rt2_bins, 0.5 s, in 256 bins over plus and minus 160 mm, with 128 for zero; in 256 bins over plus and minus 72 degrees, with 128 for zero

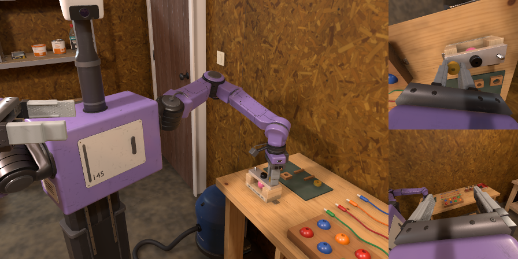R 369 -203 571, 52 85 -7, 86 -52 4, 94. L 335 523 90, 0 1 -100, -76 65 0, 27. Base. Camera 841 -365 757, -66 63 -42, 70 72 -2

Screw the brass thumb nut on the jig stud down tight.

0 128 128 128 128 128 128 0 128 128 128 128 128 190 141 128 128 128
